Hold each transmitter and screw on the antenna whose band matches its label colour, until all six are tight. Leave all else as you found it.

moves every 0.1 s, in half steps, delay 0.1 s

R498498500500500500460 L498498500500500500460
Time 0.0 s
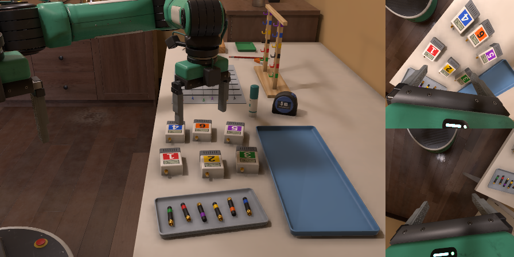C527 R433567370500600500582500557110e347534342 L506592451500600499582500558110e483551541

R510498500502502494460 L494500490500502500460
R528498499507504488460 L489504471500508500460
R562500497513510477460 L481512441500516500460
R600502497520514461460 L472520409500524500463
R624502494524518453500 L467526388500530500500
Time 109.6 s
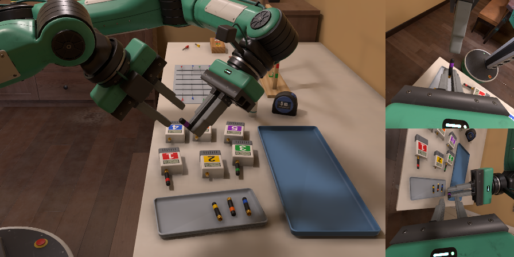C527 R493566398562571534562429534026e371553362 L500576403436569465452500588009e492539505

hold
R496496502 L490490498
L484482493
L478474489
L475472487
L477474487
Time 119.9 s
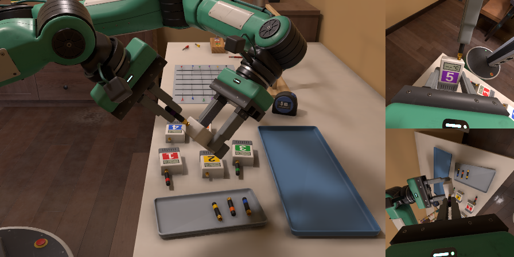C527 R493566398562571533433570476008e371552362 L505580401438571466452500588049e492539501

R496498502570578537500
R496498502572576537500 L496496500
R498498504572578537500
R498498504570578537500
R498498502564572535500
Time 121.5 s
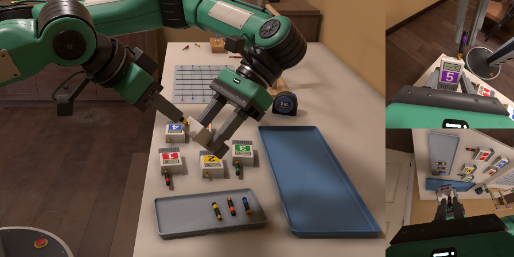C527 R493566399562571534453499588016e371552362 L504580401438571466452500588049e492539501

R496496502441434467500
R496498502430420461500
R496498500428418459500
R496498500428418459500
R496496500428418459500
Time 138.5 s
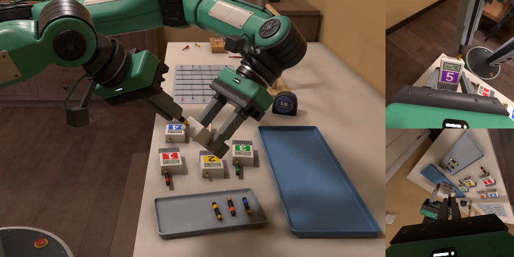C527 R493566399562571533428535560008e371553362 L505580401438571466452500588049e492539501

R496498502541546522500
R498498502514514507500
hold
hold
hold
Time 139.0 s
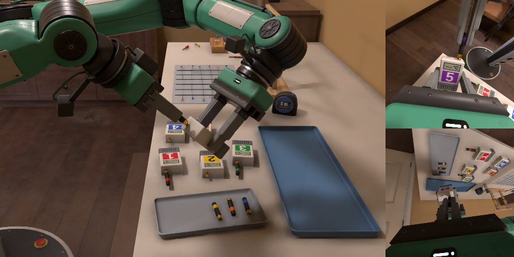C527 R494567399562571534453499588008e371552363 L505580401438571466452500588049e492539501

R496496502
R496496502502500500510
R496498502502500500508
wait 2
R496496500484482489500 L496496500
R496496500455450474500 L494494500
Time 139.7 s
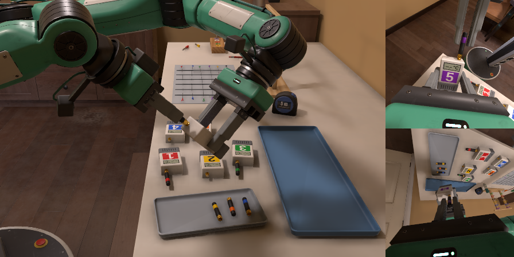C527 R493567399562571534453499588016e371552363 L504580401438571466452500588049e492539501

R496498500438428465500 L492490500
R498498502432422463500 L492490498
R498498502430422461500 L492490498
R496498500430422461500 L490488498
R496498500432422463500 L490488498
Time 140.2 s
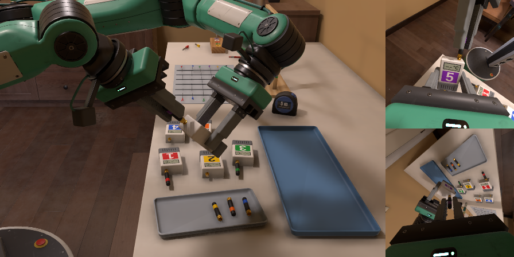C527 R494566399562571534422554530016e371552363 L503579401438571466452500588049e492538501

R496496502432422463500 L490490498
R496496502432422461500 L492490498
R496498500430422461500 L492490498
R496498500432422461500 L492492498
R496496502432422461500
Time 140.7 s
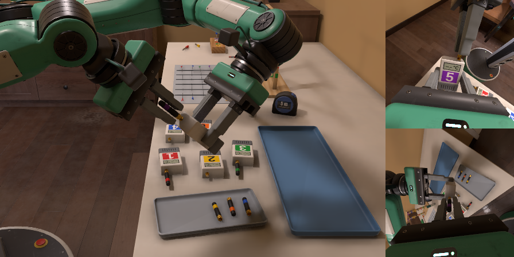C527 R493566399562571534460566436016e371552362 L502576400438571466452500588049e492538501

R498498500432422461500
R498498500430422461500
R496498502430422461500
R496496502432422463500
R496496500432422463500
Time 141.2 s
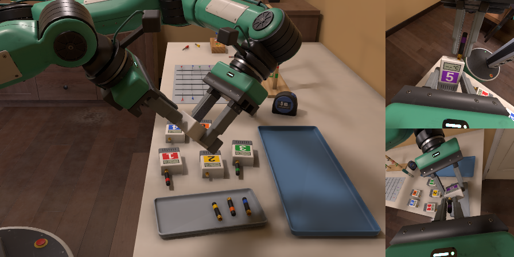C527 R494566399562571534540509409016e371552362 L501576400438571466452500588049e492538501

R496498500432422461500
R496498500432422461500
R498498500430422463500
R498498502430422463500
R496498502432422463500
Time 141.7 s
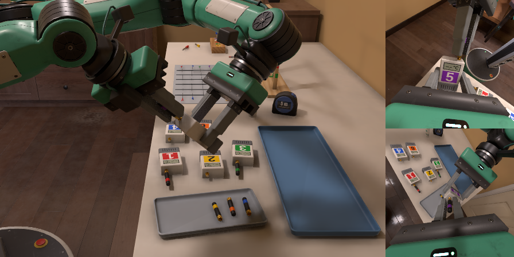C527 R494566398562571534578443476016e371552362 L501576400438571466452500588049e492538501

R496496500432422461500
R496496500432422461500
R496498502432422463500
R496498502430422463500
R496498502445440469484
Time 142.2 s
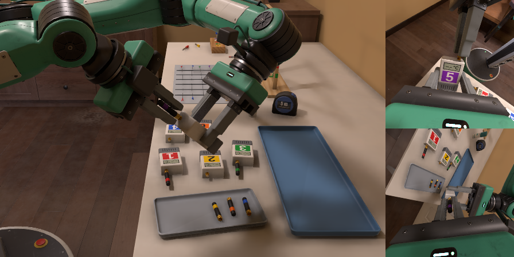C527 R493566399562571534536436568016e371552362 L501576400438571466452500588049e492538501

R496498500475470487500
hold
hold
R498498502518520509500
R496496502545552524500e504510506
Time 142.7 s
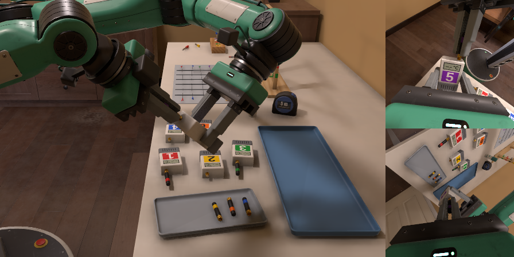C527 R493566399562571534506452588008e371552362 L501576400438571466452500588049e492538501

R496496500564572535500
R496498500570578537500
R496498502570578537500
R496498502570578537500
R496498502570580537500
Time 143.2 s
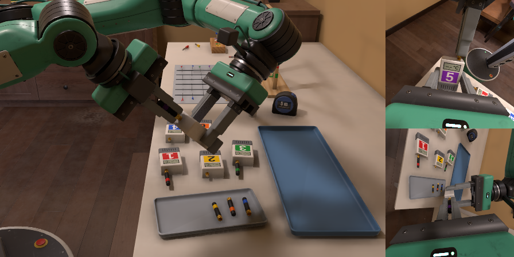C527 R493566399562571534566430527008e371553363 L501576400438571466452500588049e492538501

R496498500572580539500
R496498500572578539500
R496498502570578537500
R496498502570580537500
R496496502570580537500
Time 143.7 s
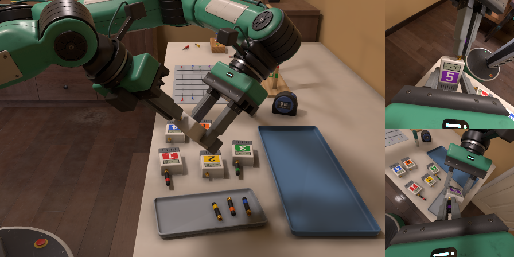C527 R494567399562571534569472433008e371552363 L501576400438571466452500588049e492538501

R496496502570580537500
R496498502572580537500
R496498502572578537500
R496498502570578537500
R496496502570580539500
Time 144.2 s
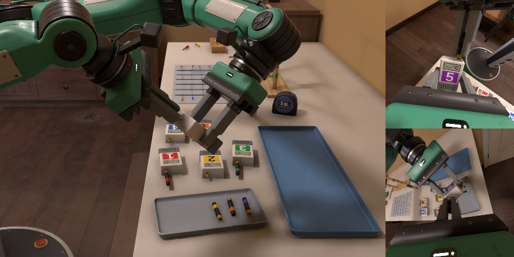C527 R494567399562571534498544410008e371552362 L501576400438571466452500588049e492538501

R496496502570580539500
R496498502570578537500
R496498502570578537500e506510506
R496498502570580537500
R496498502572580539500
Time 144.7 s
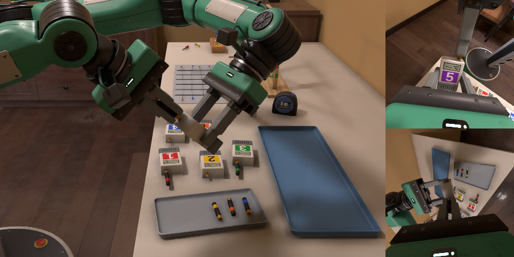C527 R494567399562571534430569483008e371552362 L501576400438571466452500588049e492538501

R496498502572578539500
R496496502570580537500
R496498500564572535500
R496498500553560528500
R496498500539544522500
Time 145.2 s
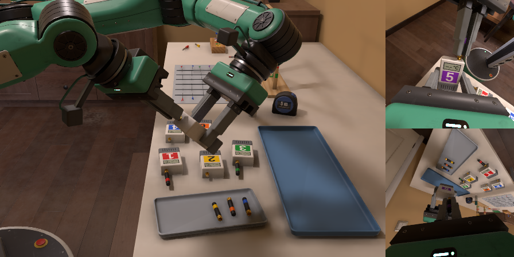C527 R494566399562570534435523572009e371552362 L501576400438571466452500588049e492538501

R496498502523526513500
R496498502514514507500
hold
hold
R496498500500500502517
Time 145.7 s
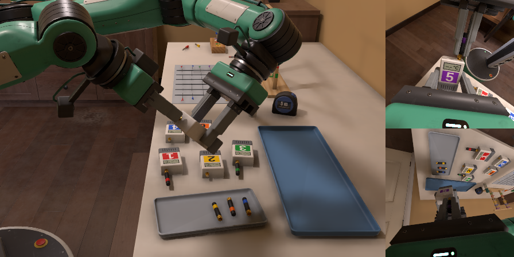C527 R494567399562570534453499588009e371552362 L501576400438571466452500588049e492538501

hold
hold
hold
R498496502498498498500 L498498502
R498496502486484491500 L508508506
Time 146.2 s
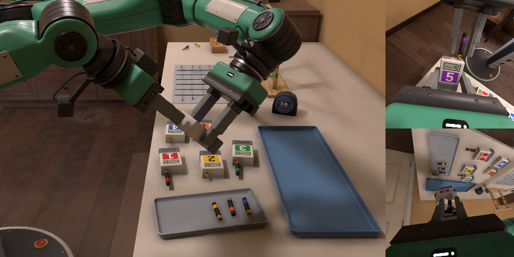C527 R494567399562571534453499588026e371552362 L501576400438571466452500588049e492538501

R496496500473468485500 L521524515
R496498500455448474500 L541546528500498500500
R496496500440432465500 L554562545502494496500
R494496500432424463500 L549556576511480484500e495508558
R494496500430424463500 L535538604517468475500
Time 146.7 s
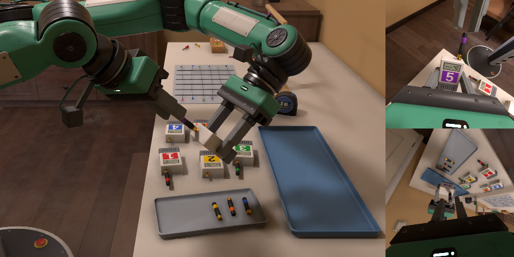C527 R494566399562570534427536559026e371552362 L510586406439571465450500587049e493542503

R492494498432424461500 L526524619521462471500
R491494488432422461500 L526524623525460473500
R491498474430424463500 L526526619527460475500
R492500466430426463500 L524526621529460477500
R490498463428426463500 L524524623531458479500
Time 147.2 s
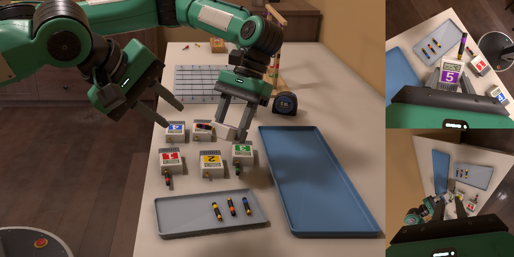C527 R492566396562571533439571464026e369552361 L519596437472590466423500564049e485547535

R488496463428426463500 L524524625533458482500
R490496465428426465500 L522522627535460486500
R490498463428424465500 L520526625535460488500
R490498465427424467500 L515548605530466491500
R490500463427426467500 L510566579524476495500
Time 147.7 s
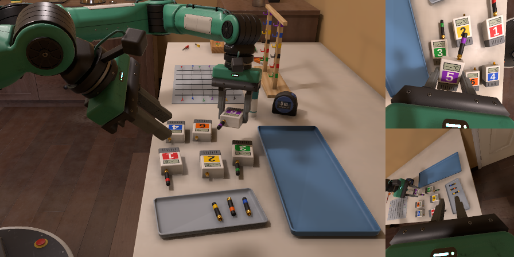C527 R490566385564571530510531405026e366552357 L526604471497599489404500529049e475558554

R490498463425426467500 L504564542514488497500e494508506
R488498463425424468500 L499552514506496498500e500506498
R488498463425424468500 L498534502
R490498463425424469500 L498518500
R490498465425426471500 L496506500
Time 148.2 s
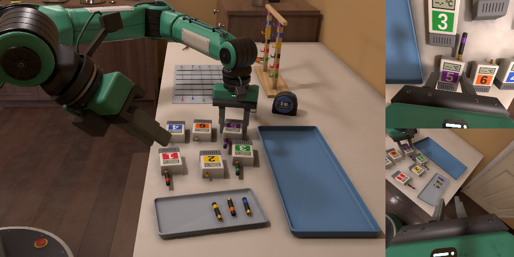C527 R488566375566571526569457442026e362553353 L528620482500600500402500517049e473561557

R489496467429428473500 L496500502
R491496474443442479500
R493498482459460486500 L498498502500500500517
R494498492478480491500
R496498498
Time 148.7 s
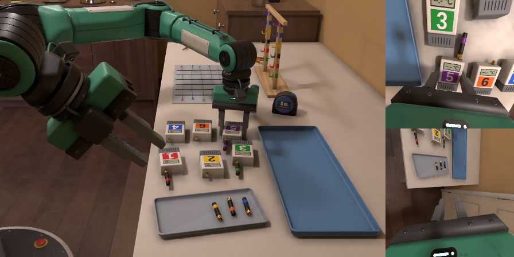C527 R487566367566571524568430520026e360552351 L528621482500600500402500517055e472561557

R496498500500500500500
hold
hold
hold
L498478500
L496454496500502500500
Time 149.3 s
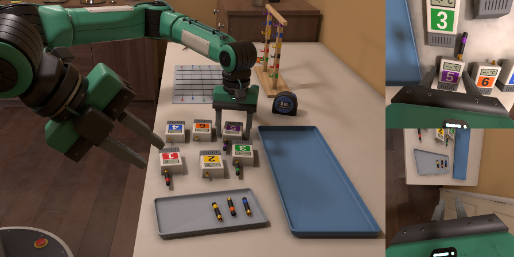C527 R486566367567571524567429523026e360553350 L528621482500600500402500517066e473561557

L495424484500516500500
L492408466500534500500
L485436435500562500500
L480474409500586500460
L479496397500598502460
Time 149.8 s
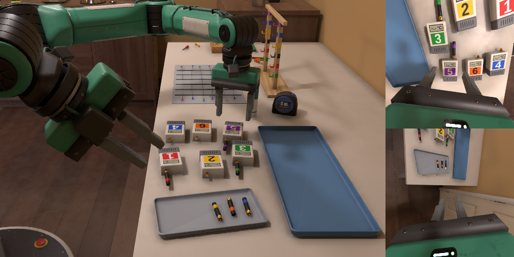C527 R486566367567571524567429523026e360553350 L527604474500600500410500544066e476557552

L479500397500600502464e540452422
L479500399500598500500e536454422
L479498399498600500500e532458417
L479500399498600502500e530464409
L479500399498598500500e524466411
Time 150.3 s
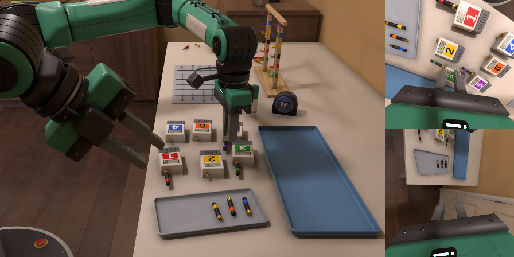C527 R486566367567571524567429523026e360553350 L521604445500600500484500599020e487545532

L479502399498598500500
L479500399500600500500
L479500399500600500500
L477504401498598502500e506488404
L478516409498590500500
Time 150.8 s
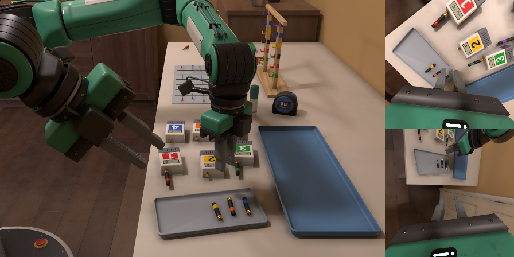C527 R486566366567571524567429523026e360552350 L516605417500600501571499570020e492538506

L482528423498576500500
L488538453500548500500
R498498502 L495538482500522500500
L498522496
hold
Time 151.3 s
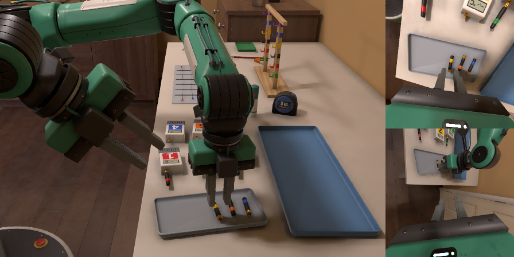C527 R487566366567571524567429523026e360553350 L513614400499600501598500519020e493541489

L496496502498500498500
hold
hold
L498510502
L498522502
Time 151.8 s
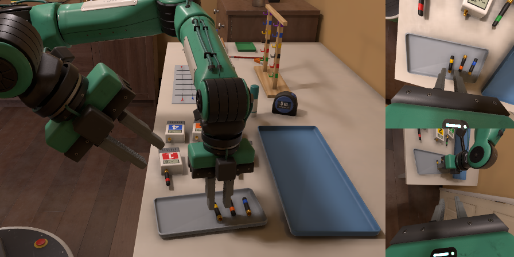C527 R486566367567571524567429523026e360553350 L513614400500600500598500519020e493541489

L498526502
L498524500e501508484
L498514502
hold
hold
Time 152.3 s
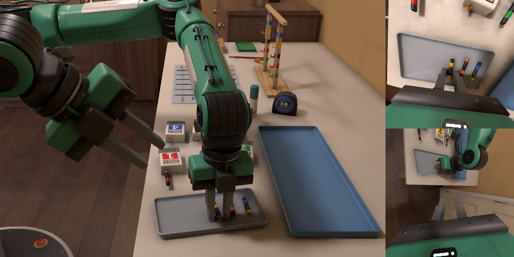C527 R487566367567571524567429523026e360552350 L513621400500600500598500519020e493543488

hold
L498496500500500500480
hold
hold
hold
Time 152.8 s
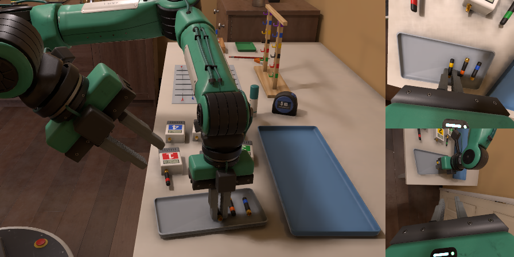C527 R487566367567571524567429523026e360552350 L513621400500600500598500519009e493543488

L498496500
R498498506 L496482500
R499498512500498500500 L496460500502498500500
R501496524500496500500 L496428504504490500500
R502496536500494500500 L496406506508480502500e492460490
R506496548500494500500 L491412512518456507500
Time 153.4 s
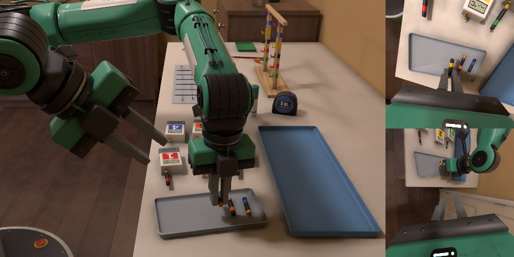C527 R487566370566571525566429525026e361552351 L513609400499600502597500524009e493540489

R509498556500492498500 L485428515527432513500
R511498563500490498500 L483446515531420519500
R511498567500490500500 L481458515529418523500e494492460
R509498566500492500500 L479464513525418527500e495498478
R507498562500492500500 L477462511519418529500e500504492
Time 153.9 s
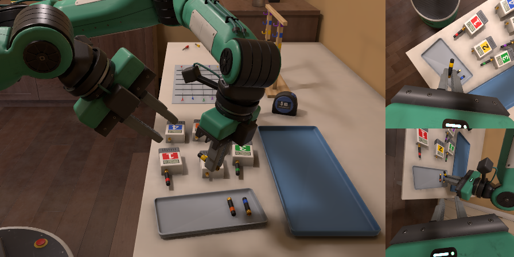C527 R491566387564571531564429530026e366552357 L509593404474595518560501580009e490533482

R506496552500492500500 L478464507514418533500
R504496540500494500500 L480462505508418534500
R503498526 L482462501502418534500
R501498514500498498500 L484460499496420534500e507514572
R498496506 L484462497493432530500
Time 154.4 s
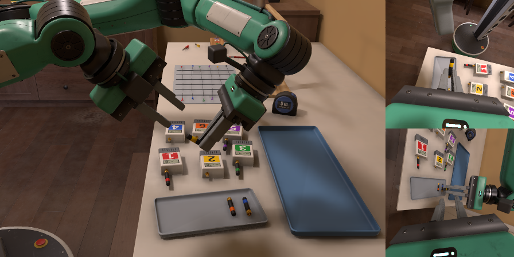C527 R493566398562571534562429533026e370552362 L505584405440579491485500599009e492536490

L484464493493448522500
R496498500500500500500 L480468489495468512500
R496498500 L478472489496486506500
L486484493498496502500
L494494500
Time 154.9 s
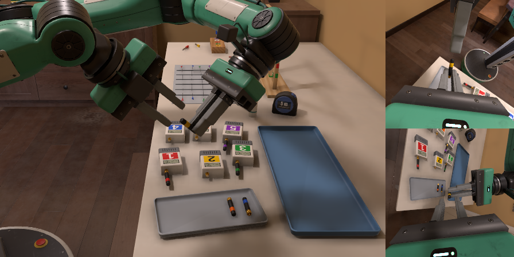C527 R493566398562570534562429534026e370552362 L500575403436569465452500588009e492537505

hold
hold
L486484493
L475470487
L471466485
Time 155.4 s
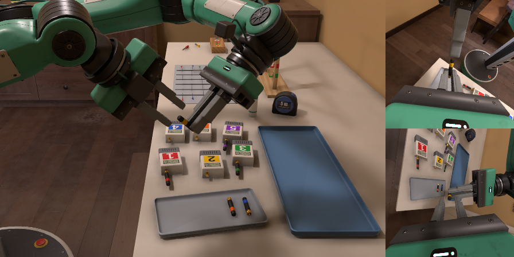C527 R493566399562571534562429534026e370552362 L499573402436569466452500588009e492537505

L473468487
R498498502 L482480493
hold
hold
R496498500500500500474
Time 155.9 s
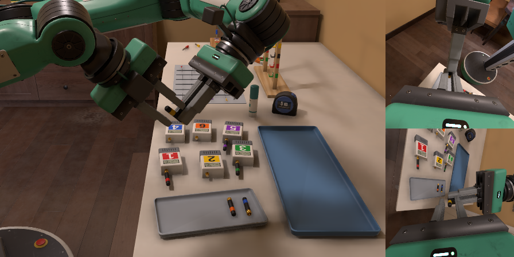C527 R493566399562571534562429534026e371552362 L495568400436569466452500588009e491535504

hold
hold
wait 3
L496498500500500500517
hold
hold
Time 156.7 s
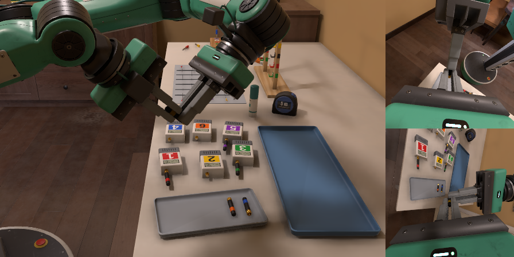C527 R493566398562571534562429534008e370552362 L495569400436569466452500588012e491535504

hold
L504500506500500500540e500498494
L514508511e500500496
L527522525502490494500e499506520
L536544546511474482500e496508552
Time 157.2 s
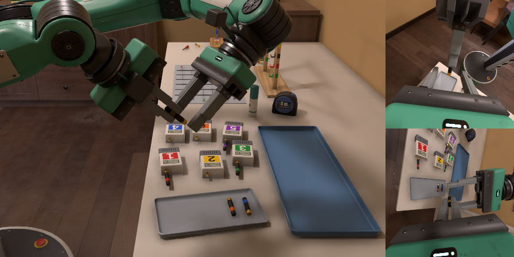C527 R493566398562571534562429534008e370552362 L496570401436569466452500588066e491535504

L537558566519458473500
L530566579530444465500
R496496502 L526570589538434466500
L522568591544432468500
L522568591547432474500
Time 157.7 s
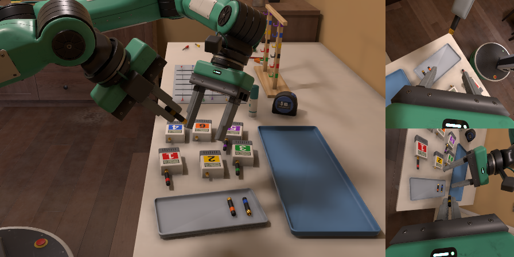C527 R493566399562571534562429534008e370552362 L506586419472589463419499559066e488539527

L520566591547434482500e495528524
L514564581543444488500e500526510
L509564566536456494500
R496498500 L502556544526470497500
L499542522512486499500
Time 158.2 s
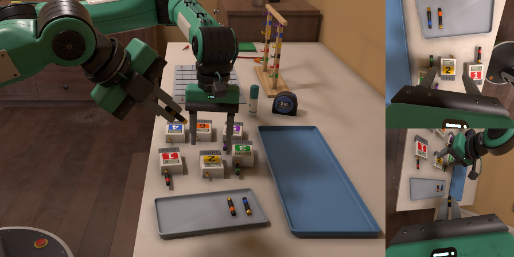C527 R493566399562571534562429534008e371552362 L511607443500600496400500504066e486546534

L498524508504496500500
L498508502
L498500500
hold
hold
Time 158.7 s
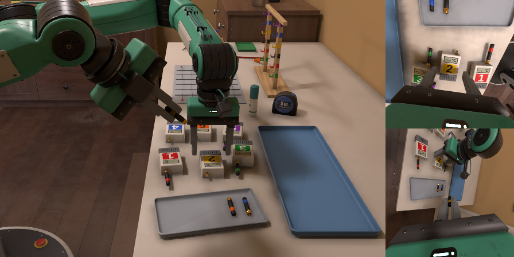C527 R493566398562571534562429534008e370552362 L511612444500600500400500500066e486546533

L498514498
L498530496e507512486
L498538496
L498536500
L498520500
